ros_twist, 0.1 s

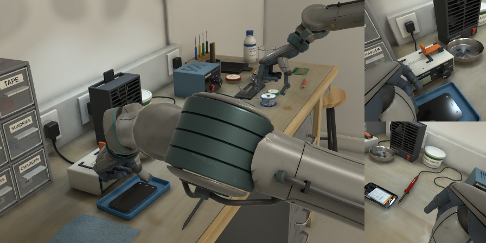R 670 -325 112, -12 32 -94, 95 32 -2, 34, tips 15 11 122, 15 84 123, 7 37 87, -9 32 79, -18 32 71. L 690 176 60, 2 -42 -91, -99 -12 3, 33, tips 15 -12 110, 15 -83 111, 7 -36 87, -9 -32 78, -19 -32 70. Camera 30 674 538, 65 -65 -40, -72 -69 -6

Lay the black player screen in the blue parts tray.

right_twist: {linear: {x: 0.000, y: 0.000, z: 0.000}, angular: {x: 0.00, y: 0.00, z: 0.00}}
right_gripper: {position: 0.035}
right_thumb: {thumb_x: 0.000, thumb_y: 0.000, thumb_z: 0.000}
right_index: {index_x: 0.000, index_y: 0.000, index_z: 0.000}
right_middle: {middle_x: 0.000, middle_y: 0.000, middle_z: 0.000}
right_ring: {ring_x: 0.000, ring_y: 0.000, ring_z: 0.000}
right_little: {little_x: 0.000, little_y: 0.000, little_z: 0.000}
left_twist: {linear: {x: -0.046, y: 0.006, z: 0.081}, angular: {x: 0.00, y: 0.00, z: 0.00}}
left_gripper: {position: 0.034}
left_thumb: {thumb_x: 0.003, thumb_y: 0.019, thumb_z: 0.028}
left_index: {index_x: 0.000, index_y: -0.014, index_z: 0.022}
left_middle: {middle_x: 0.000, middle_y: 0.000, middle_z: 0.000}
left_ring: {ring_x: 0.000, ring_y: 0.000, ring_z: 0.000}
left_little: {little_x: 0.000, little_y: 0.000, little_z: 0.000}
